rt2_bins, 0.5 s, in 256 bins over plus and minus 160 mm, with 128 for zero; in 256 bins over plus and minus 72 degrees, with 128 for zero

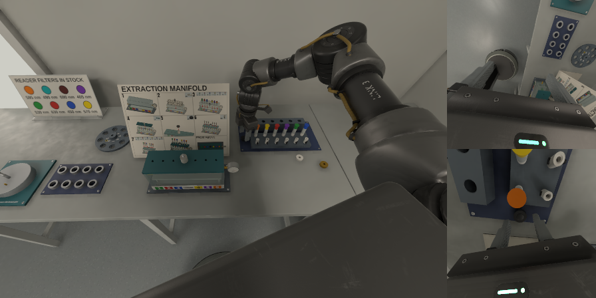R 586 -311 46, 0 1 -100, -100 0 0, 46. L 420 420 381, -1 0 -100, 92 -39 0, 110. Base. Head -21 52. Camera 120 -27 622, 57 -22 -79, -36 -93 0

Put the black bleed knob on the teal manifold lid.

0 130 127 107 128 128 128 148 128 128 128 128 128 128 0 128 128 128 128 128
